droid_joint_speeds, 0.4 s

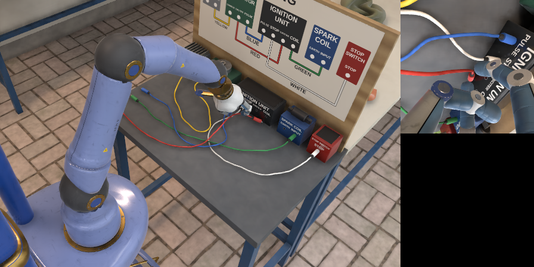R joints 5 17 2 112 -2 20 4, 596 -32 56, 51 -3 -86, 85 -9 51, 29, tips 0 28 102, 16 10 147, -17 10 147. Torso joints 377. Base. Camera -163 -535 910, 52 44 -73, 69 -72 5

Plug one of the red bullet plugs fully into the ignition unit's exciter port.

[-0.11, 0.04, -0.09, 0.03, -0.11, -0.06, 0.14, 0.80, 0.000, 0.000, 0.000, 0.000, 0.000, 0.000, 0.000, 0.000, 0.000, 0.000, 0.000, 0.000, 0.000]
